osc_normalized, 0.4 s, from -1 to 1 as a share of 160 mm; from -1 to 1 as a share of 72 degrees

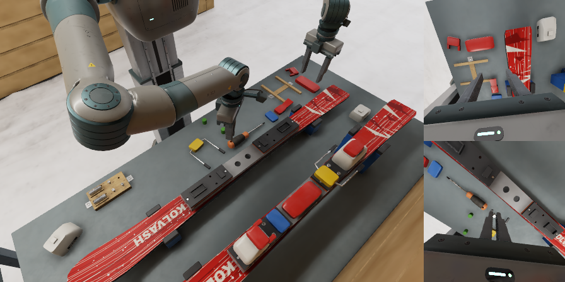R 466 -26 142, 0 0 -100, 51 -86 0, 9. L 448 434 145, 0 0 -100, 100 0 0, 68. Base. Camera 833 -361 801, -48 33 -81, 62 78 -4

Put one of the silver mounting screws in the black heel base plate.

[0.253, 0.531, 0.005, -0.001, 0.003, 0.267, 1.00, 0.000, 0.000, 0.000, 0.000, 0.000, 0.000, -0.06, 0.000, 0.000, 0.000]
